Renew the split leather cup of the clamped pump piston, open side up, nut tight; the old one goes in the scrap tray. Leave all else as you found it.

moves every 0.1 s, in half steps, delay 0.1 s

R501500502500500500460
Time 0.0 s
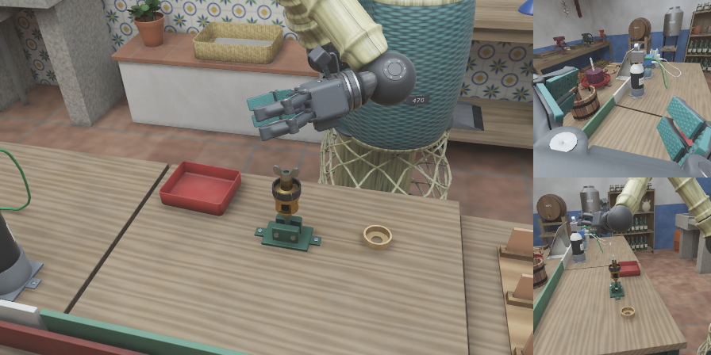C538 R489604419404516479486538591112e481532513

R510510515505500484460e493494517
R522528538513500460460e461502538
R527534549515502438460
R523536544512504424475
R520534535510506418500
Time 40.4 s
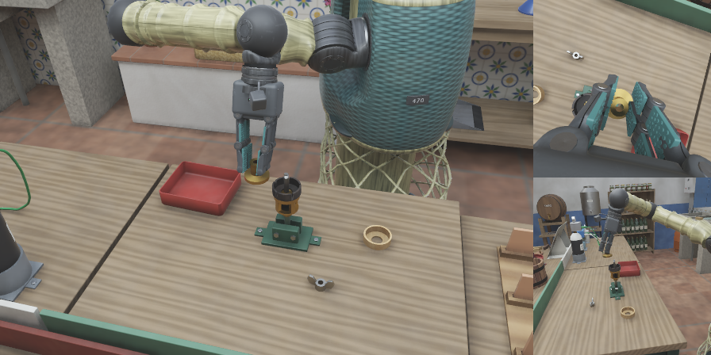C538 R483637430489593465405500531023e412608539

R435574487498514501500
R442584487500514500500
R452590489501512502500
R462592492499510503500
R473592496498508501500
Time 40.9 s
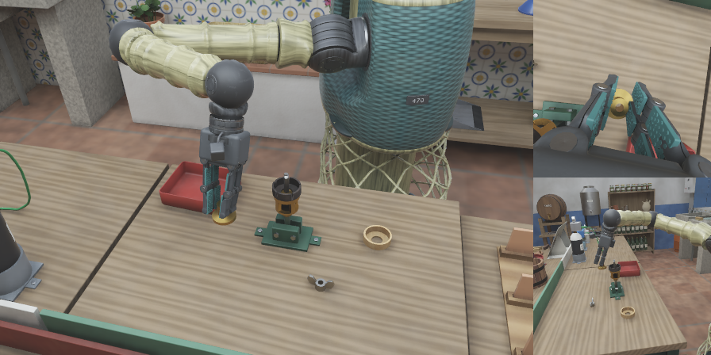C538 R467661427484593466409500542023e409622544

R483586498498506501500
R493570499500504500500
R501550502
R503528501
R503514501500500500526
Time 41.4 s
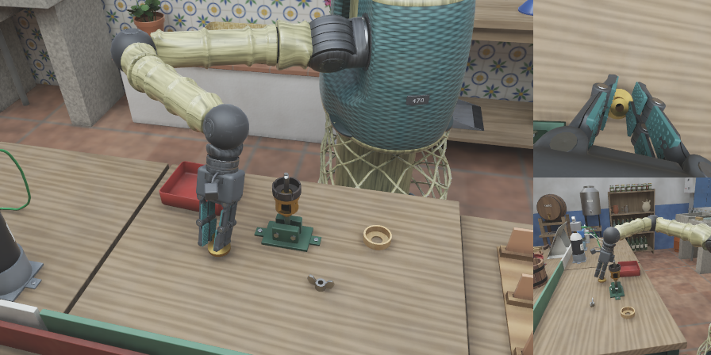C538 R464678426483593466411500545023e408627546

R503506501
hold
hold
hold
hold
R503468501500500500528
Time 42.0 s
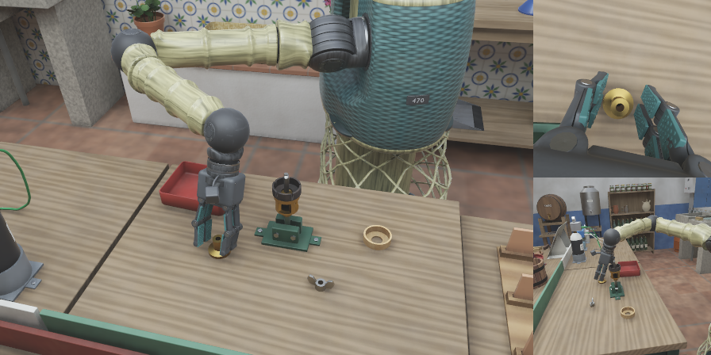C538 R465679426483593467411500545050e408627546

R503438501
R510414502500498500500
R517402502500494500500
R530402505501492502500
R543408509501490502500
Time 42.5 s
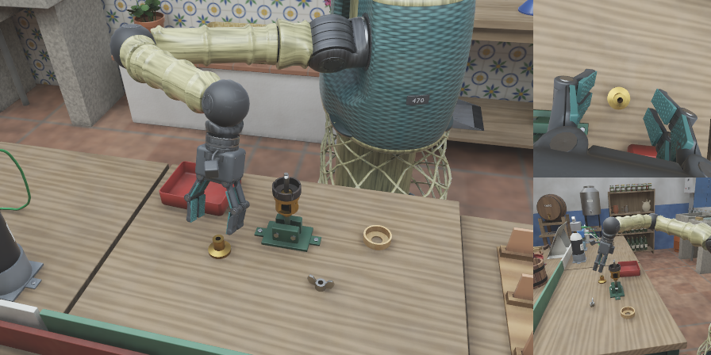C538 R467659427485593466409500542078e409620544

R558416513500488500500
R571426515500486500500
R581442517500486500500
R591458518500488500500
R592486520500490500500
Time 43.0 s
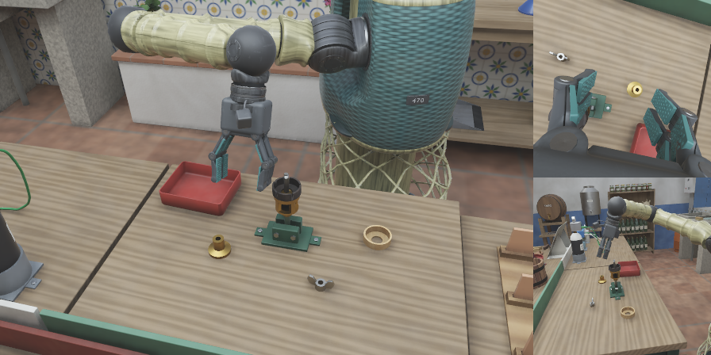C538 R486639431488593464405500531078e413605538

R583512518502492499500e517470467
R556544512502494499500e508494476
R528564506
R510558502499498498500
R503542501
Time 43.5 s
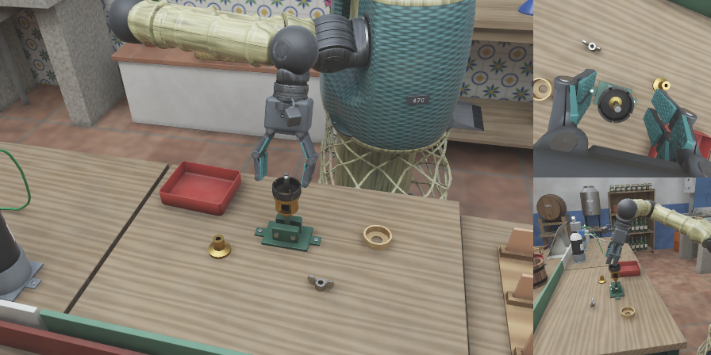C538 R501647434490593464403499526078e415602532

R501522502
hold
hold
R502500499500500500474
R502500499
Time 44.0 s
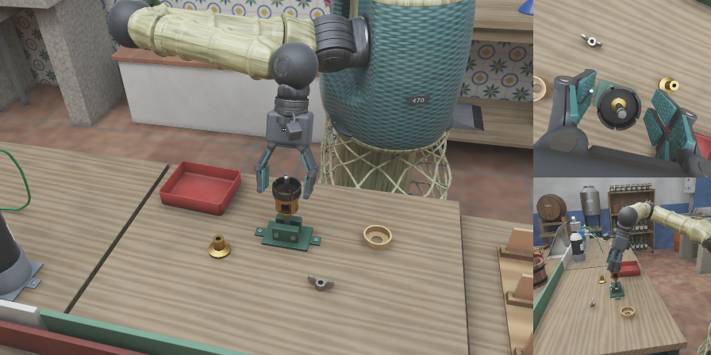C538 R501652434490593464403500525078e415604532

hold
R501498502
hold
hold
R502468499500500500497
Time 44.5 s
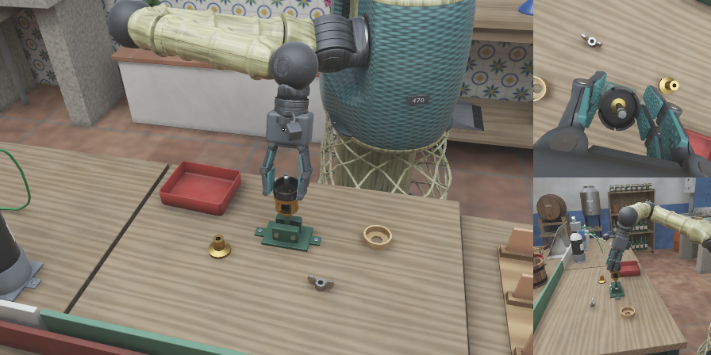C538 R501652434490593464403500525054e415604533

R502438499500500500497
R499422503
R493424508
R472448524500502500500
R449478540
